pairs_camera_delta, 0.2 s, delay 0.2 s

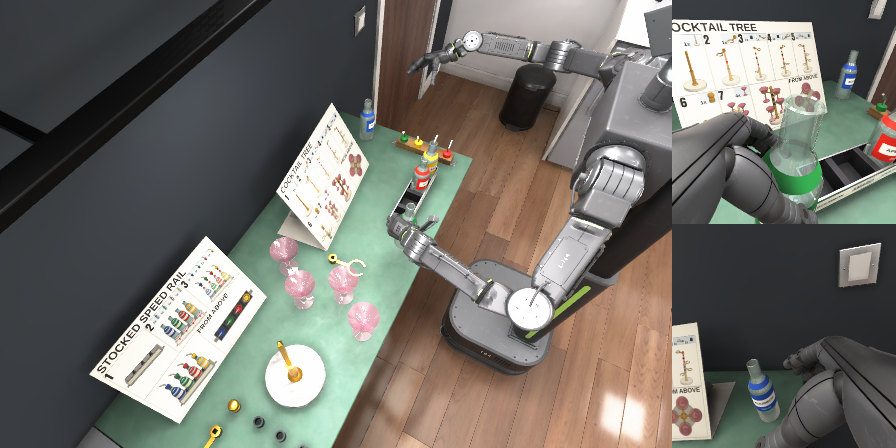R 307 -531 1445, -47 85 23, -77 -52 36, 81, tips 13 -11 103, 18 88 105, 3 90 105, -10 90 102, -23 85 87. L 217 -7 1233, 41 -7 91, 83 45 -34, 52, tips 12 -3 106, 18 -66 105, 3 -68 105, -11 -65 102, -23 -66 92. Base. Camera 1205, -3 -54 -84

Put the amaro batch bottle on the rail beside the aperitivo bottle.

R: position x=-1 y=+0 z=+1 rotation rx=+0.0 ry=+0.0 rz=+0.0 thumb thumb_x=+0 thumb_y=-1 thumb_z=+0 index index_x=+0 index_y=+1 index_z=+0 middle middle_x=+0 middle_y=+0 middle_z=+0 ring ring_x=+0 ring_y=+0 ring_z=+0 little little_x=-1 little_y=+3 little_z=-2 | L: position x=+33 y=-116 z=+59 rotation rx=+2.7 ry=-11.4 rz=-18.7 grip=-15 thumb thumb_x=+0 thumb_y=-16 thumb_z=+0 index index_x=-1 index_y=+10 index_z=-1 middle middle_x=+0 middle_y=+6 middle_z=-1 ring ring_x=+0 ring_y=+3 ring_z=+0 little little_x=+0 little_y=+0 little_z=+0 | base forward=+0 left=+0 turn_left=+0.0
